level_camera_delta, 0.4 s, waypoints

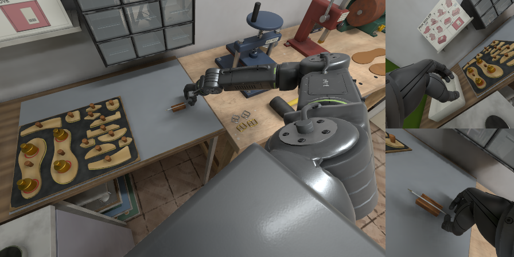R -19 567 521, -20 97 -10, -46 0 89, 6, tips 15 26 91, 15 53 91, 5 36 63, -8 34 56, -18 33 50. L -483 318 -23, -14 94 31, 40 34 -85, 30, tips 13 -18 105, 20 -61 106, 6 -61 106, -8 -34 55, -18 -33 50. Base. Head -40 56. Camera 601, 0 83 56, 100 0 0

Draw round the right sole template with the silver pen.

R498512501500499500499t500500500i500500500m500501500r500500499l500500500 L500500500500500500501t500500500i500499500l500500500 B500500500 E501500
